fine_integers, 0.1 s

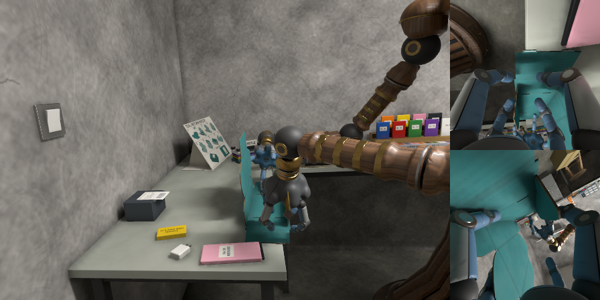R 692 -110 885, 1 94 -35, -27 34 90, 148, tips 0 -79 179, 89 0 179, 0 88 179, -89 0 179. L 657 194 843, 7 -41 -91, 73 64 -24, 72, tips 0 45 179, 45 0 179, 0 -46 179, -45 0 179. Base. Camera 701 992 1236, 14 -97 -21, -99 -13 -8
69228,-10956,88518,-3246,24346,16868,14770,0,-7941,17899,8896,-30,17874,-30,8789,17907,-8884,-4,17897,65674,19428,84305,11228,26313,-5303,7211,0,4547,17869,4543,-36,17884,14,-4624,17921,-4547,5,17913,0,0,0

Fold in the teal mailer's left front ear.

69484,-10826,87561,-2595,24302,17024,18863,0,-12041,16999,8578,60,17886,-30,8806,17891,-8755,96,17925,68469,18154,84315,11115,26220,-5110,7243,0,4488,17928,4513,-31,17881,-31,-4632,17914,-4536,7,17919,1,-2,4
